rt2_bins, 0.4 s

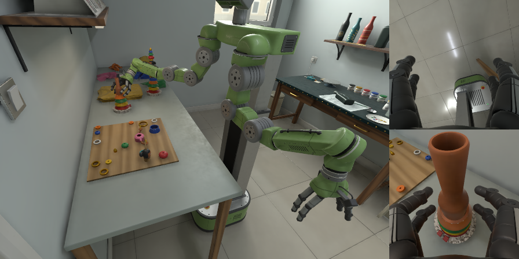R 614 -489 140, 62 53 -57, 64 -76 -1, 70, tips 18 -43 147, 18 43 146, -18 44 147, -18 -43 146. L 29 659 124, -2 19 -98, 93 -36 -9, 126, tips 18 74 147, 18 -74 147, -18 -74 147, -18 74 147. Base. Camera 556 833 664, -31 -77 -56, -94 35 4

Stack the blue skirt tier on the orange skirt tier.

0 120 121 150 128 128 128 111 128 128 128 128 128 128 128 128 128 128 128 128 128 128 128 128 128 128 0 128 128 128 128 128 128 128 128 128 128 128 128 128 128 128
